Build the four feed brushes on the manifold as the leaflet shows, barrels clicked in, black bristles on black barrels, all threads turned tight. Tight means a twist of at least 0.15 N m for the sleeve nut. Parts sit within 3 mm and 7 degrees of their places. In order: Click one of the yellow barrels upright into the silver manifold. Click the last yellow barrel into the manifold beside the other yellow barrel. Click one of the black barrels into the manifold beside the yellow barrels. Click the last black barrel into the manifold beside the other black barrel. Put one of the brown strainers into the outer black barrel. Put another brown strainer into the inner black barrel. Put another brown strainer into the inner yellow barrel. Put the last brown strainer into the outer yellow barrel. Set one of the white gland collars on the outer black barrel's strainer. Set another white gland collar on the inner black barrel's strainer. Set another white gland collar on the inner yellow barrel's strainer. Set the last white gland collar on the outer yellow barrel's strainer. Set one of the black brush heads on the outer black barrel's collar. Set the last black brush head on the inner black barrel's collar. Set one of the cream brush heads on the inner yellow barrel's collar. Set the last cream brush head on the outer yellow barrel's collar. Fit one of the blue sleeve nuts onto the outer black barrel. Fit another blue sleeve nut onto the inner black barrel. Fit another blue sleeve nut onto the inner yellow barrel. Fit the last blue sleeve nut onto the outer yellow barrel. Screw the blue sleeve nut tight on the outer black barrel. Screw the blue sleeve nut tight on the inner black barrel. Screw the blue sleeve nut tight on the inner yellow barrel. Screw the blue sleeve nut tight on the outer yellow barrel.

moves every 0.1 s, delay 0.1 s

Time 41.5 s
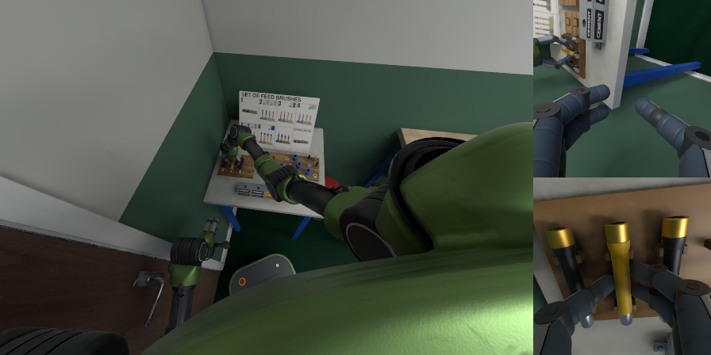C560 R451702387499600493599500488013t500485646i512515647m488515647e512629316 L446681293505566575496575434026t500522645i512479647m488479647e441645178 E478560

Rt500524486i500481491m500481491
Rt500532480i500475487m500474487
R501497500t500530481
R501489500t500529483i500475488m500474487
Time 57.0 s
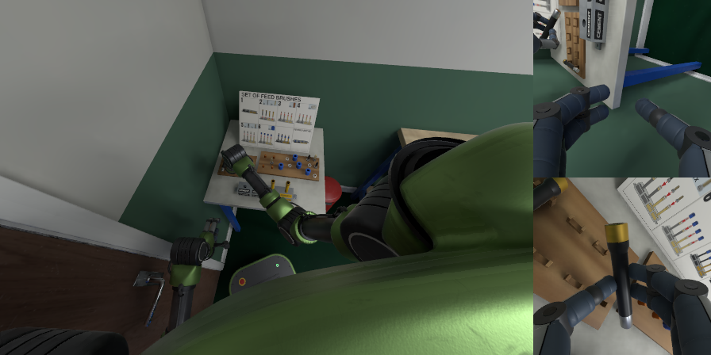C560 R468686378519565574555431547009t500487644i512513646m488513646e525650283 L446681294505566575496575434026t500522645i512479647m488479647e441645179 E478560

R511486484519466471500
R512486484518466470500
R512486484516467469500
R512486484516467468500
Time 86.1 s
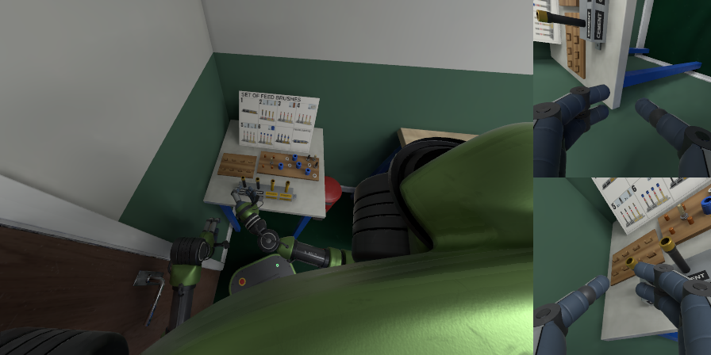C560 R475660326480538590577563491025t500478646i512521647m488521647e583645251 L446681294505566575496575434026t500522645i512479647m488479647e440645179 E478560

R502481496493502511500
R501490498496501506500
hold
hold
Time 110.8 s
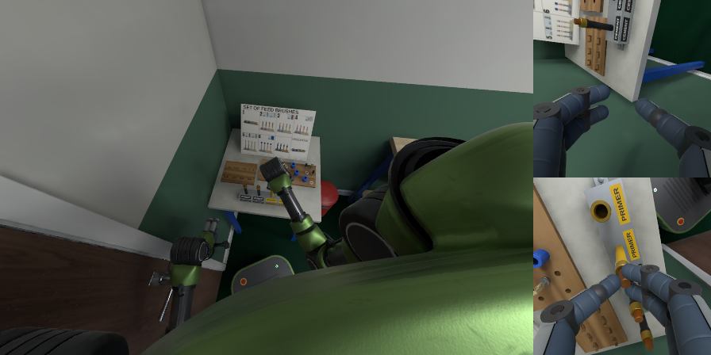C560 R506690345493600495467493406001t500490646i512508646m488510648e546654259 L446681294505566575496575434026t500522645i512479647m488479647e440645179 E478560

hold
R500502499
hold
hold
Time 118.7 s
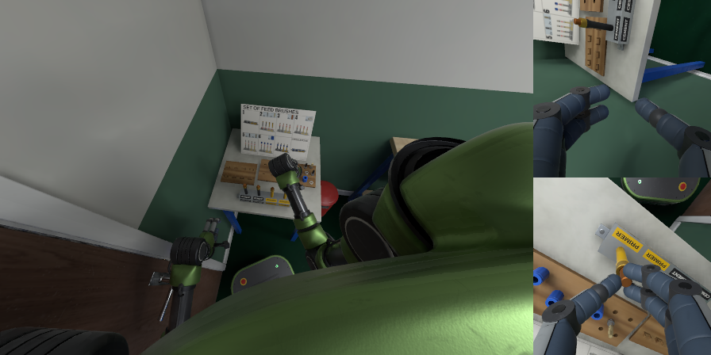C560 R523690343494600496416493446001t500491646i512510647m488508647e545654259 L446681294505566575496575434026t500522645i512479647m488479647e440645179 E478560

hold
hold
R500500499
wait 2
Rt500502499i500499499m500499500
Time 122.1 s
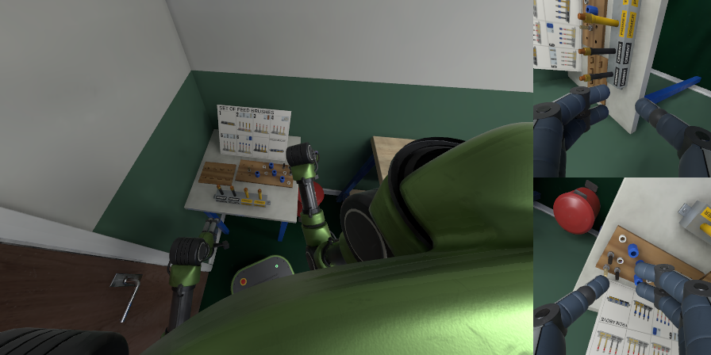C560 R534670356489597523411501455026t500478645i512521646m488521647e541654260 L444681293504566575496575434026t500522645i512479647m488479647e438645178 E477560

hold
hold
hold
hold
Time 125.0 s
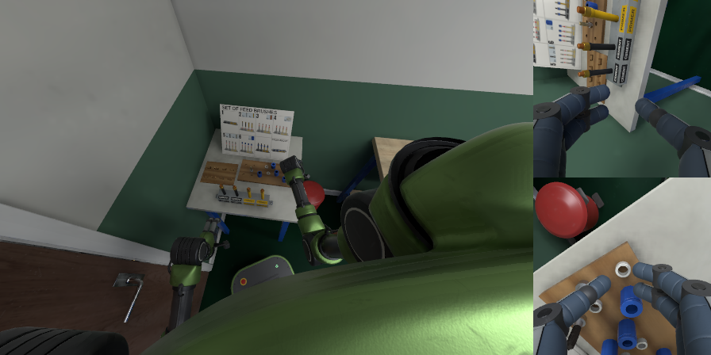C560 R534715368499600500443500418022t500480646i512519646m488518647e543654269 L446681294505566575496575434026t500522645i512479647m488479647e441645179 E478560

R501520499
R500519499
R500513499
hold
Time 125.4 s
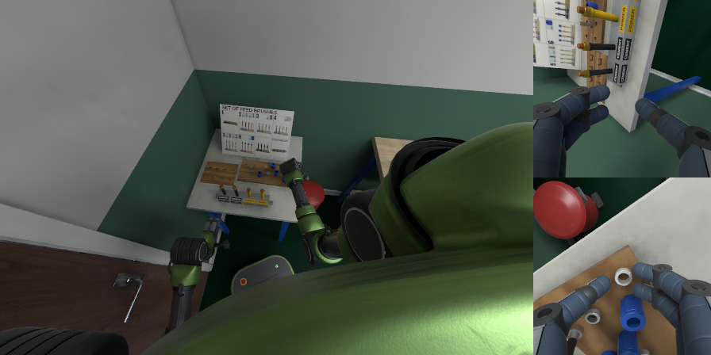C560 R534721368499600500443499418022t500480646i512519646m488518647e542654270 L446681294505566575496575434026t500522645i512479647m488479647e440645179 E478560

hold
hold
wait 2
Rt500505500i500496500m500495500
hold
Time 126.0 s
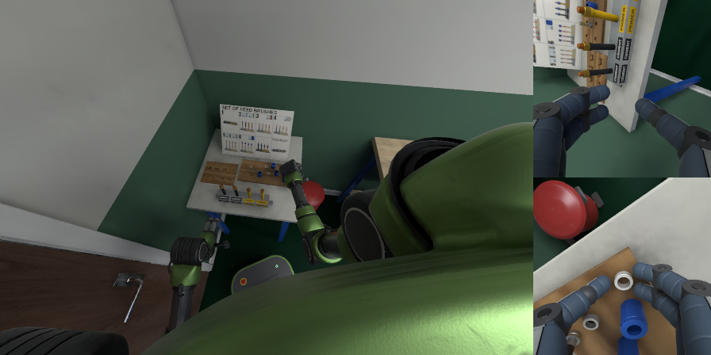C560 R534722368500600500443500418021t500480645i512519646m488518647e542654270 L446681294505566575496575434026t500522645i512479647m488479647e440645179 E478560

Rt500505500i500496500m500495500
Rt500505500i500495500m500495500
Rt500501500m500499500
Ri500495500
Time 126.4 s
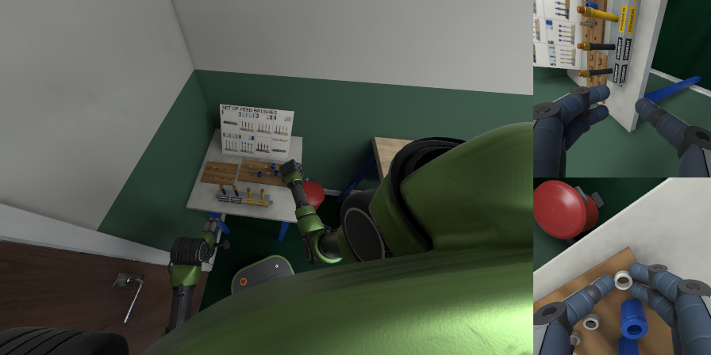C560 R534722368500600500443500418012t500484646i512514646m488514647e542654270 L446681294505566575496575434026t500522645i512479647m488479647e440645179 E478560

Rt500499499i500495500m500500499
Ri500495500
Rt500504499i500500499m500497499
hold
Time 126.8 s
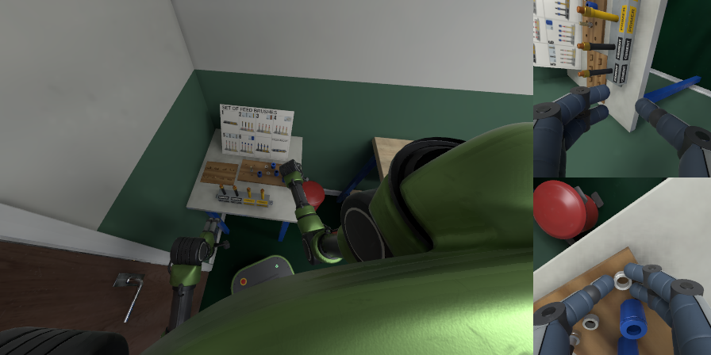C560 R534722368500600500443500418012t500483645i512510647m488514647e543654270 L446681294505566575496575434026t500522645i512479647m488479647e441645179 E478560

R501495500
R501486499
R496474497501499499500
R489462494502496499500
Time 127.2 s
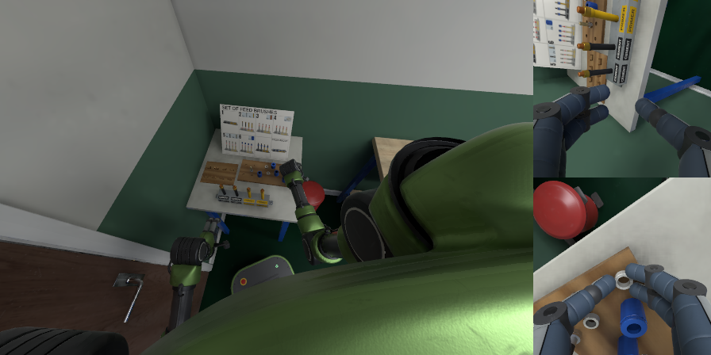C560 R534720368500600500443500418011t500485645i512512646m488514647e543654269 L446681294505566575496575434026t500522645i512479647m488479647e440645179 E478560

R475457490503493500500
R458459488503489501500
R445466486503487501500
R437471487502485501500
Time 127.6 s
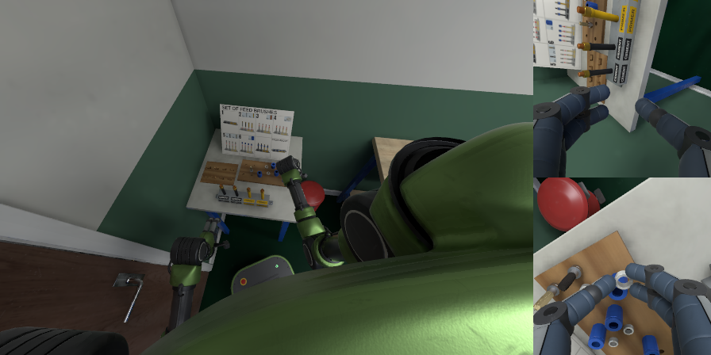C560 R525707365500600503450503413011t500485645i512512646m488514647e543654266 L446681294505566575496575434026t500522645i512479647m488479647e440645179 E478560

R434475488501485501500
R432476489501485501500
R432477489501485501500
R432477489500486501500
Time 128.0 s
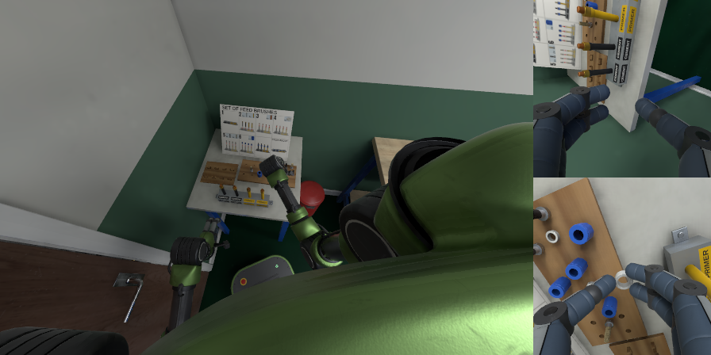C560 R503699362499600505466504406011t500485645i512512646m488514647e540654269 L446681294505566575496575434026t500522645i512479647m488479647e441645179 E478560

R432476490500486501500
R432477490500487501500
R432478489500487501500
R432478487500487501500
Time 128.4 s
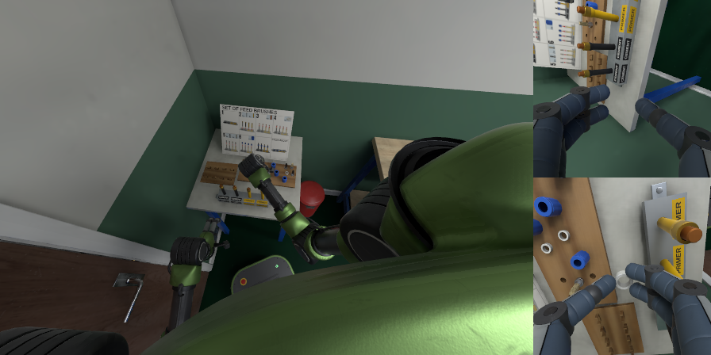C560 R481691359498600505481505402011t500485645i512512646m488514647e532652275 L446681294505566575496575434026t500522645i512479647m488479647e441645179 E478560

R433479485499488501500t500502500i500498500m500496499
R433481483499488500500
R438485482498489500500
R444489482498490500500
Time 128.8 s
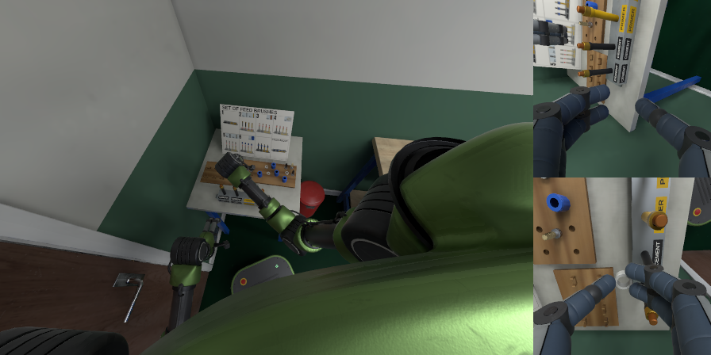C560 R458685354497600504495504400011t500484646i512511646m488514647e522649280 L446681294505566575496575434026t500522645i512479647m488479647e441645179 E478560

R455496484498492499500
R467504488497494498500
R479507492497496498500
R490506495
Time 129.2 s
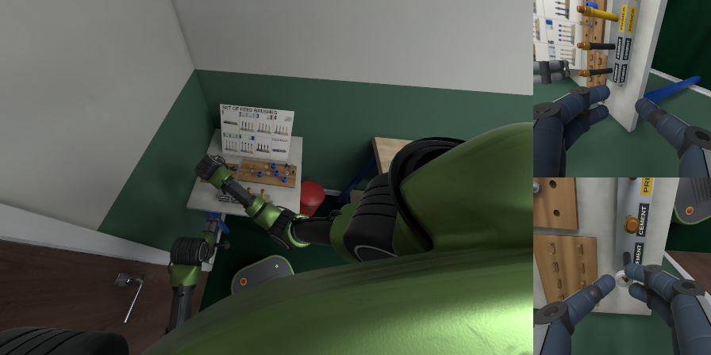C560 R444684349499600501503501400011t500484646i512511646m488514647e514646283 L447681294505566575496575434026t500522645i512479647m488479647e441645179 E478560

hold
R500501499
hold
hold
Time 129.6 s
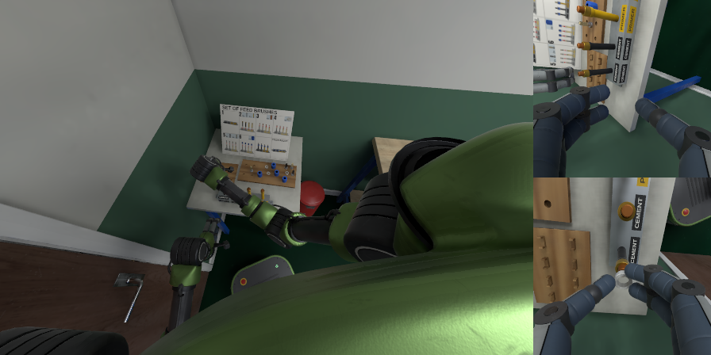C560 R442686348500600500505500400011t500484646i512511646m488514647e513646283 L446681294505566575496575434026t500522645i512479647m488479647e441645179 E478560

R501503499502500503500
R502506499503500505500
R502511499503500505500
R502513499
R501514499
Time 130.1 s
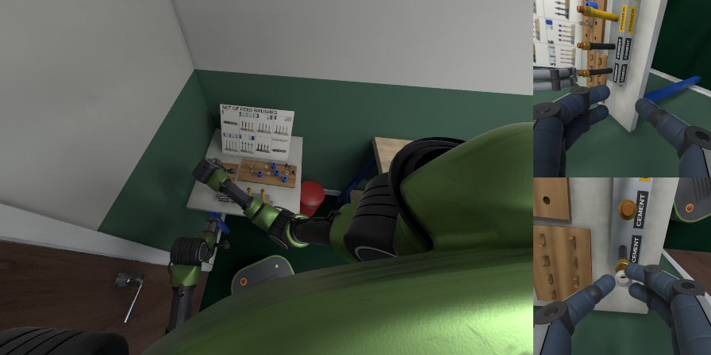C560 R442688349495600502505502400011t500484646i512511646m488514647e516647281 L446681294505566575496575434026t500522645i512479647m488479647e441645179 E478560

R501514499500500501500
hold
hold
R501501500
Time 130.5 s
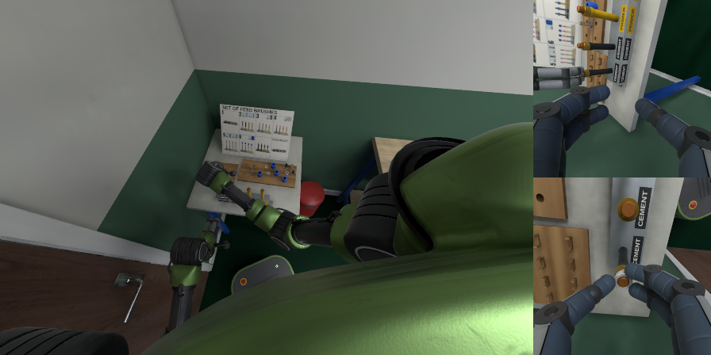C560 R442692348494600502505503400011t500484646i512511646m488514647e517648281 L446681294505566575496575434026t500522645i512479647m488479647e441645179 E478560

hold
hold
hold
hold
Rt500501499i500499500m500498499
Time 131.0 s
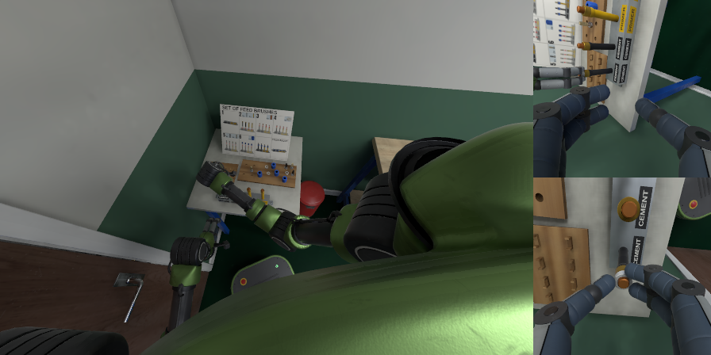C560 R442692349494600502505503400011t500484646i512511646m488514647e517648281 L446681294505566575496575434026t500522645i512479647m488479647e441645179 E478560

R501498499500499500500t500499500i500499500m500499500
R501491499t500498500i500502500m500502500
R503483501500500501500t500497500i500503500m500503500
R512478508501501502500t500496500i500505500m500504500
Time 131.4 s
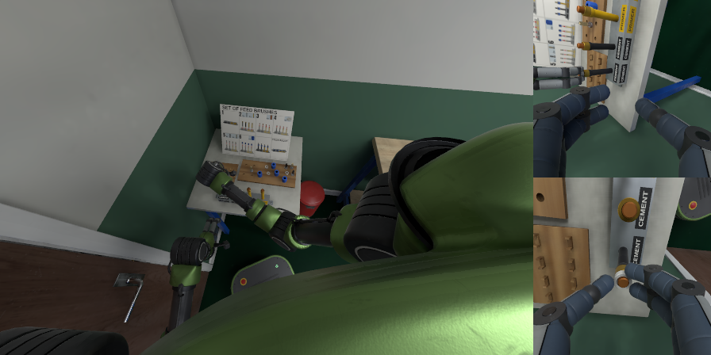C560 R442690349494600502505503400014t500482646i512512647m488515647e517648281 L446681294505566575496575434026t500522645i512479647m488479647e441645179 E478560

R524480517503501503500i500506500m500504500
R538491526503501503500
R548504533503502501500t500500499
R555515535501504500500
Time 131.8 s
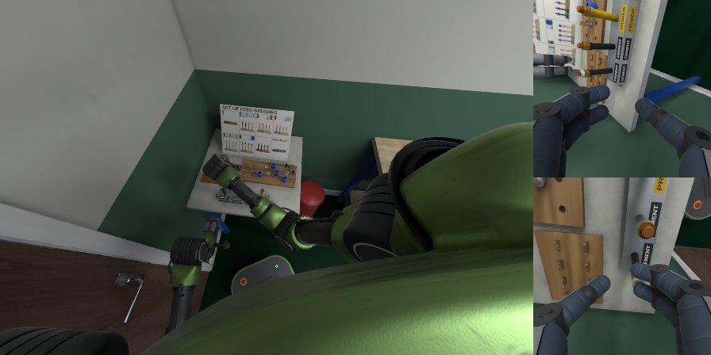C560 R452686356491599505504505400022t500479646i512518647m488519647e522649281 L447681294505566575496575434026t500522645i512479647m488479647e441645179 E478560

R557522534500504498500i500501500
R557525533500504497500
R557526532500504497500
R558527531499505497500
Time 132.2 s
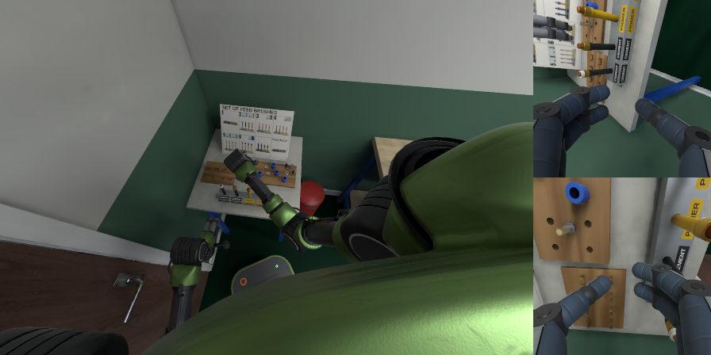C560 R470694368494600505499505400022t500480645i512519647m488519647e528650281 L446681294505566575496575434026t500522645i512479647m488479647e441645179 E478560

R558527531499505497500
R557528531499505497500
R555528530499504497500
R549527527498503497500
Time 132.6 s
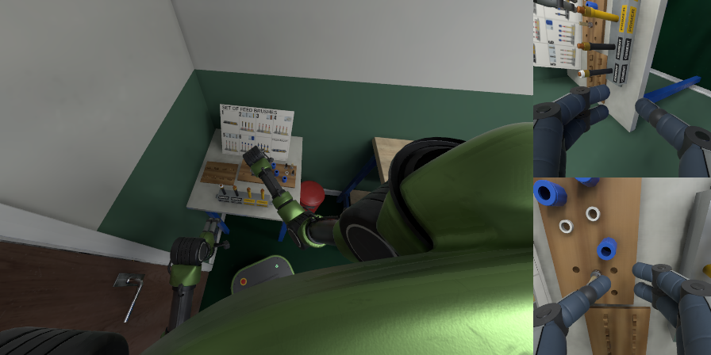C560 R489704378497600503494503400022t500480645i512519647m488519647e532651283 L446681294505566575496575434026t500522645i512479647m488479647e441645179 E478560

R543527523498503497500
R531526516498502498500
R520524509
R510516504499500499500
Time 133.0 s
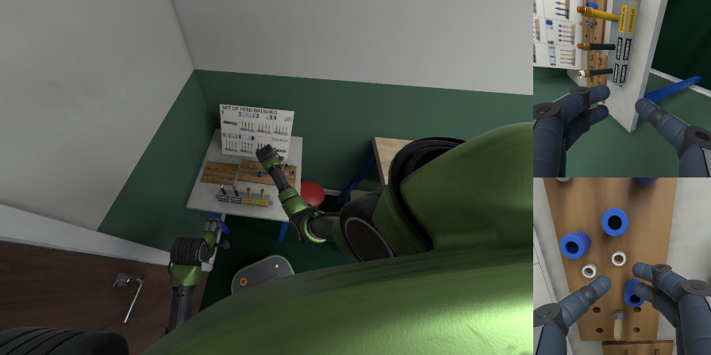C560 R500712384499600501492501400022t500480645i512519647m488519647e533650287 L446681293505566575496575434026t500522645i512479647m488479647e441645178 E478560

R505508501
R502502500500500500500
hold
hold
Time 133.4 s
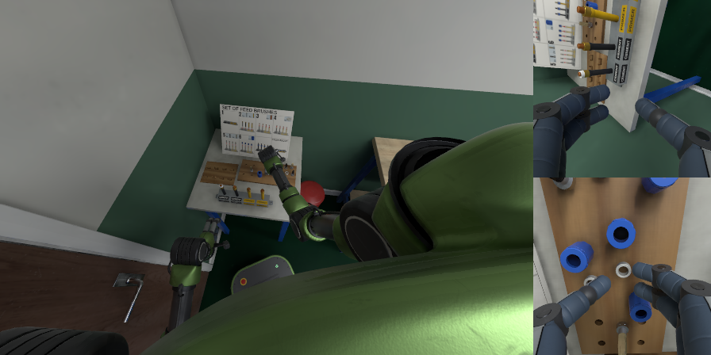C560 R501715385500600500492500400022t500480645i512519647m488519647e533649288 L446681293505566575496575434026t500522645i512479647m488479647e441645178 E478560

R500508499
R499517499
R499521499
R499519499
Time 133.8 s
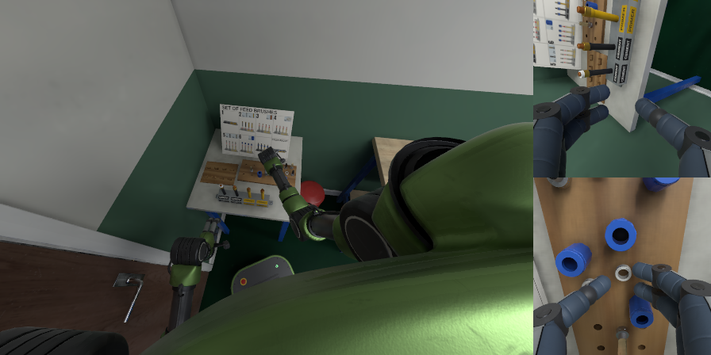C560 R501719385500600500492500400022t500480645i512519647m488519647e533649289 L446681294505566575496575434026t500522645i512479647m488479647e441645178 E478560

R500513499
hold
hold
hold
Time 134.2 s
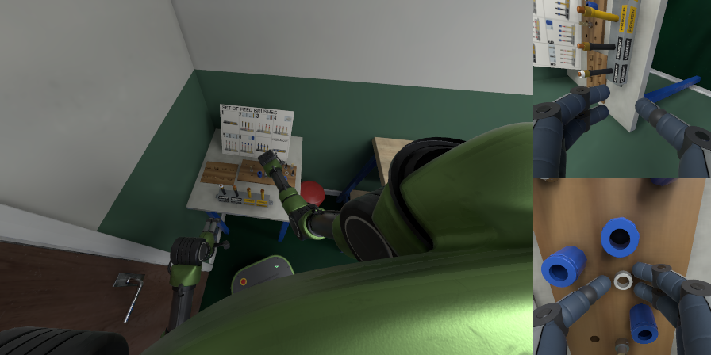C560 R501722385500600500492500400022t500480645i512519647m488519647e533649289 L446681294505566575496575434026t500522645i512479647m488479647e441645179 E478560

hold
Rt500503500i500496500m500495500
Rt500504500i500495500
Rt500504500i500495500m500495500
Rt500504500i500495500m500495500
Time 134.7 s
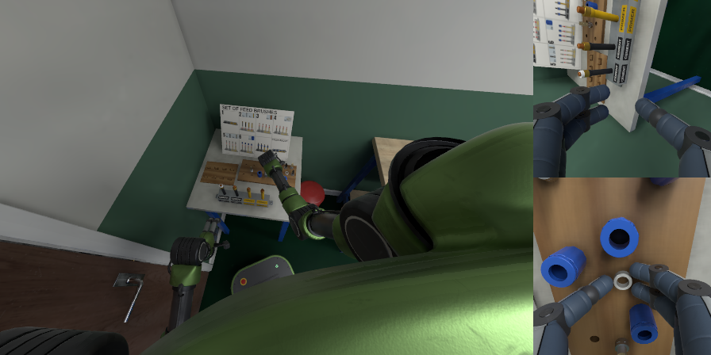C560 R501722385500600500492500400015t500483645i512515647m488515647e533649289 L446681294505566575496575434026t500522645i512479647m488479647e441645179 E478560

Rt500504500i500495500m500495500
Rt500499500i500495500m500499500
Rt500501499i500499499m500498499
Rt500503499i500499499m500497499
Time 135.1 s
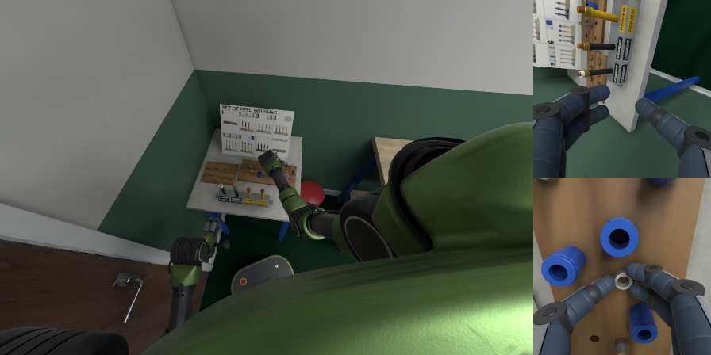C560 R501722385500600500492500400012t500483645i512511647m488514647e533649289 L446681294505566575496575434026t500522645i512479647m488479647e441645179 E478560

R501499499
R501491499
R500480498
R495464495501499500500
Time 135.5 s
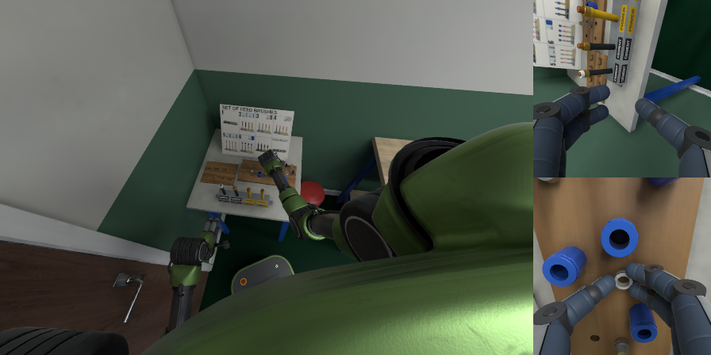C560 R501720385500600500492500400011t500485645i512512647m488514647e533649288 L446681293505566575496575434026t500522645i512479647m488479647e441645178 E478560

R489454488501497500500
R477452476501494500500
R466456465501492500500
R458461457501489500500
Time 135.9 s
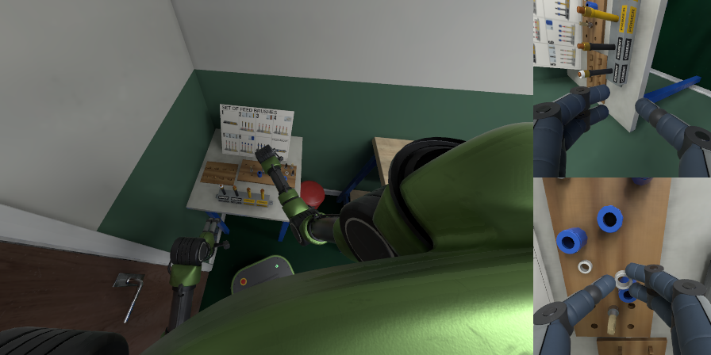C560 R495705379500600502497502400011t500485645i512512647m488514647e533651283 L446681293505566575496575434026t500522645i512479647m488479647e440645178 E478560

R454464455501488501500
R452466454500487501500
R451467455500487501500
R451468456500487500500
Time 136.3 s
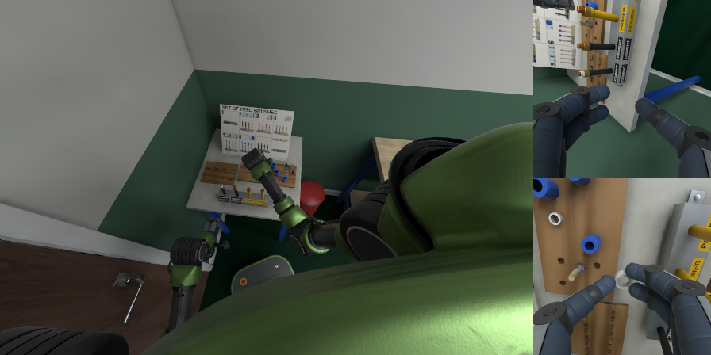C560 R479694364499600503511503401011t500485645i512512647m488514647e533652277 L446681294505566575496575434026t500522645i512479647m488479647e441645179 E478560

R451469457500487501500
R455472460500487501500
R460478465499489501500
R469490474498491500500
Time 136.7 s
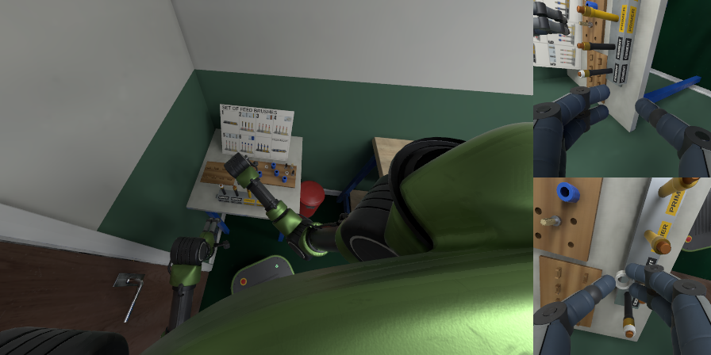C560 R464685351498600503525503403011t500485645i512512647m488514647e530652275 L446681294505566575496575434026t500522645i512479647m488479647e441645179 E478560

R479501482497494499500
R489506490497496499500
hold
R499501498
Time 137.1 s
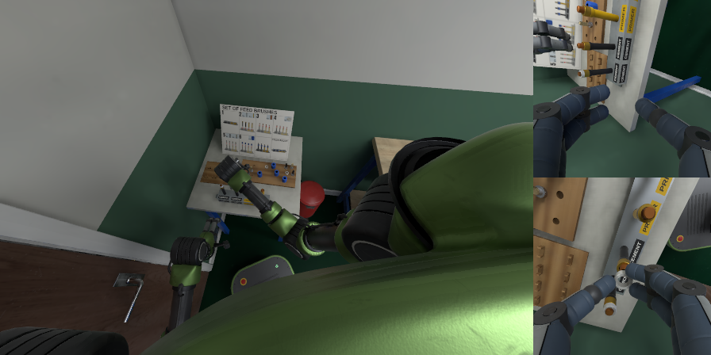C560 R459685347499600500530500405011t500485645i512512647m488514647e528651276 L446681294505566575496575434026t500522645i512479647m488479647e441645179 E478560

hold
hold
R501504499
R501509499
R501513499
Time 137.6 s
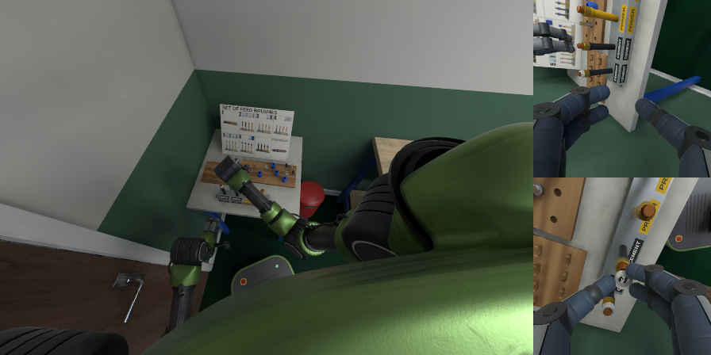C560 R458687347499600500531500405011t500485645i512512647m488514647e528651276 L446681294505566575496575434026t500522645i512479647m488479647e441645179 E478560

R501513499
R501513499
R501512499501500500500
R501508499
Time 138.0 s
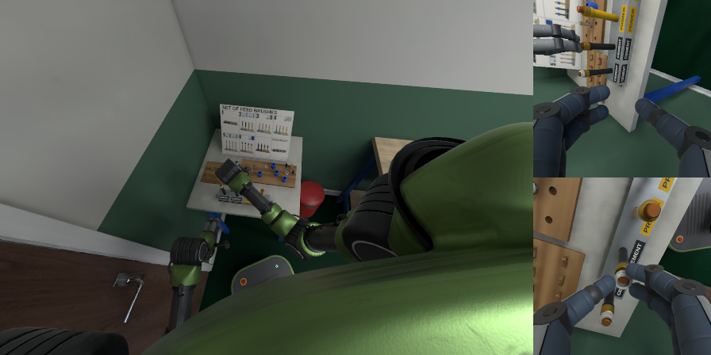C560 R458691347499600500531500405011t500485645i512512647m488514647e529652275 L446681294505566575496575434026t500522645i512479647m488479647e441645179 E478560

hold
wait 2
R501500499t500502500i500499500m500498500
R501498499t500501500m500499500
R501490499t500499500i500501500m500501500
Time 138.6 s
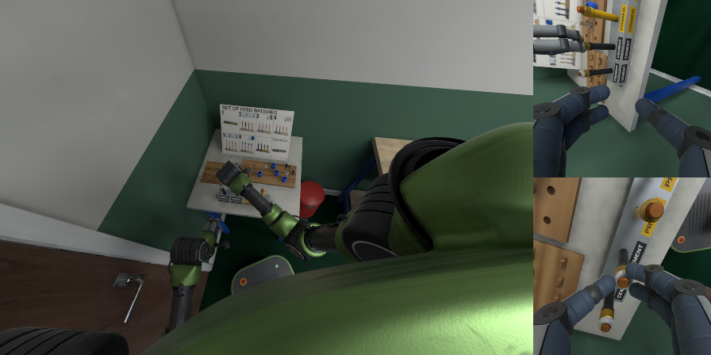C560 R458692347499600500531501405012t500484646i512512647m488514647e529652275 L446681294505566575496575434026t500522645i512479647m488479647e441645179 E478560

R502482501t500498500i500502500m500502500
R511478512501502502500t500496500i500504500m500504500
R522482526502505503500t500496500i500504500m500504500
R533496539502507503500t500498500i500505500
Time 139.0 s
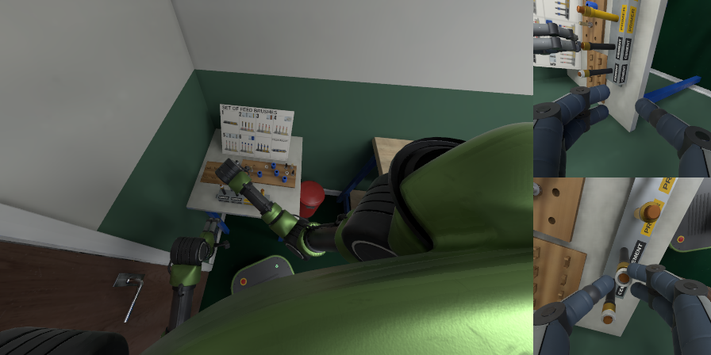C560 R460687349498600501530501404017t500481646i512515647m488517647e529652276 L446681294505566575496575434026t500522645i512479647m488479647e441645179 E478560

R540510548501508501500
R543521552501508500500
R544527553501508499500m500500499
R544530553501508498500
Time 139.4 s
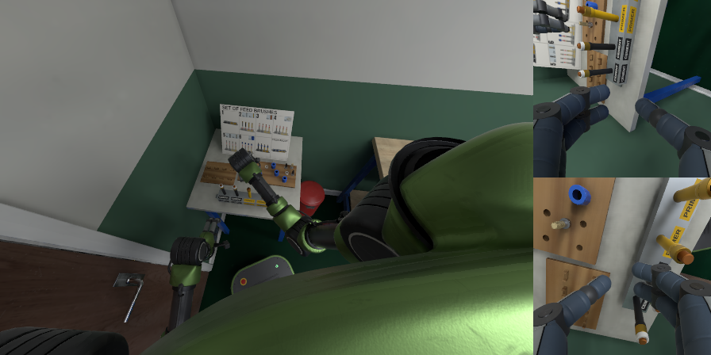C560 R472690364497600502521503402022t500480646i512519647m488519647e530651280 L446681294505566575496575434026t500522645i512479647m488479647e441645179 E478560

R544531553500508498500
R544531552500508498500
R543531551500508499500
R539531546500507499500
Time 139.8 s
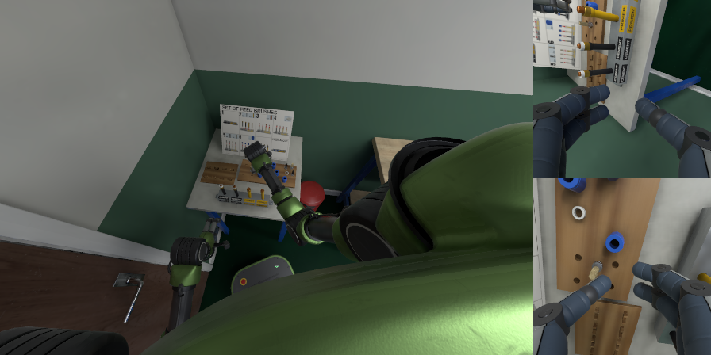C560 R486701382499600502512502401022t500480646i512519647m488519646e530649289 L446681294505566575496575434026t500522645i512479647m488479647e441645179 E478560

R534530540500506499500
R525529528499504499500
R517526518
R509518508
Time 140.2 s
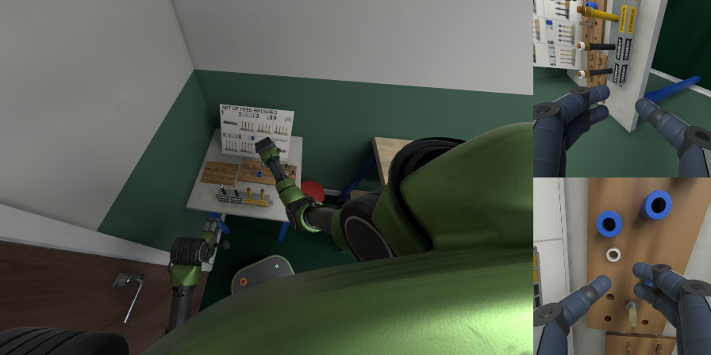C560 R497711395500600500506500400022t500480646i512519647m488519646e530645298 L446681293505566575496575434026t500522645i512479647m488479647e440645178 E478560

R504509503500501500500
hold
hold
hold
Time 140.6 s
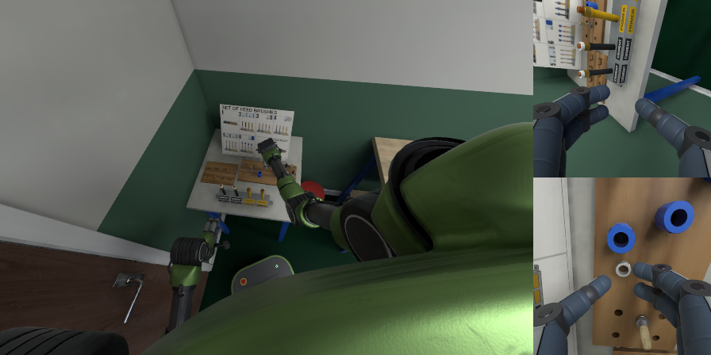C560 R498715396500600500505500400022t500480646i512519647m488519646e530645299 L446681293505566575496575434026t500522645i512479647m488479647e441645178 E478560

R500508499
R500516499
R500521498
R500519498
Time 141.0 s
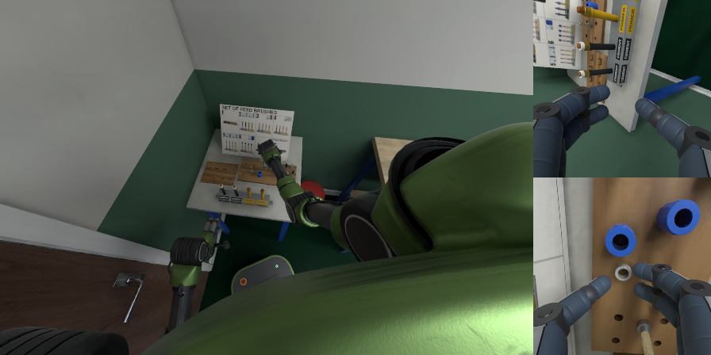C560 R498719396500600500505500400022t500480646i512519647m488519646e529644300 L446681293505566575496575434026t500522645i512479647m488479647e441645178 E478560

R500513499
hold
hold
hold
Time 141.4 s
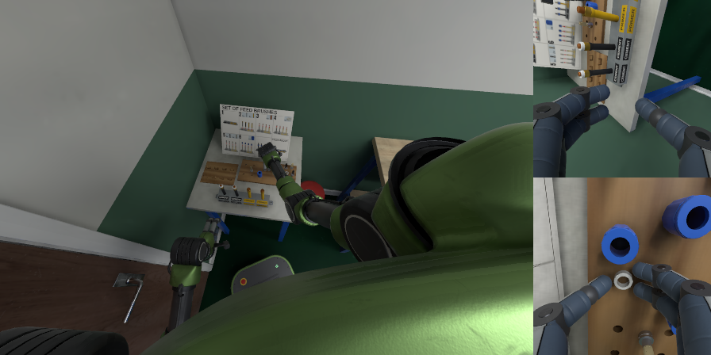C560 R498722396500600500505500400021t500481646i512519647m488519646e529644301 L446681293505566575496575434026t500522645i512479647m488479647e441645178 E478560

hold
Rt500505500i500495500m500495500
hold
R501500498t500506500i500494500
Rt500506500i500494500m500495500
